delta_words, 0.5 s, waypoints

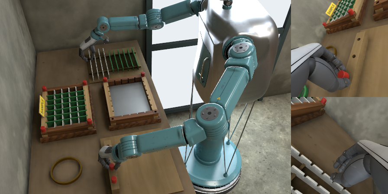R -327 994 1368, 0 100 0, -97 0 -23, 12, tips 15 33 124, 21 60 125, 4 60 125. L -138 994 660, 0 100 -1, 89 0 -45, 16, tips 15 -27 124, 21 -60 125, 4 -57 126. Base. Camera 1065, 0 69 73, 100 0 0

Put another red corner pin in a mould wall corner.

R right 0 open 1t500499500i500500500m500500500 L right 1 up 30 away 1 close 16t500490498i499505499m500500499 B500500500
